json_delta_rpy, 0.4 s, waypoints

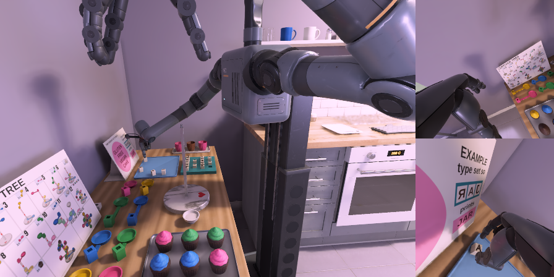R 507 -534 55, 0 0 -100, 0 -100 0, 17, tips 17 23 123, 26 69 125, 6 44 75, -13 40 67. L 391 464 571, 0 0 -100, -100 0 0, 96, tips 17 13 122, 29 -106 123, 6 -107 125, -18 -107 121. Base. Camera 395 752 549, -21 -93 -31, -97 23 -3

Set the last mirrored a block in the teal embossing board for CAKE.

{"right": {"position": {"x": 0.2, "y": -1.7, "z": -0.2}, "grip": 0.18, "thumb": {"thumb_x": 0.1, "thumb_y": 0.1, "thumb_z": 0.0}, "index": {"index_x": 0.3, "index_y": 0.0, "index_z": 0.0}, "middle": {"middle_x": 0.0, "middle_y": 0.2, "middle_z": -0.3}, "ring": {"ring_x": -0.1, "ring_y": 0.1, "ring_z": -0.6}}, "left": {"position": {"x": -0.1, "y": 0.2, "z": 0.0}}, "base": {"forward": 0.0, "left": -0.1, "turn_left": 0.0}}
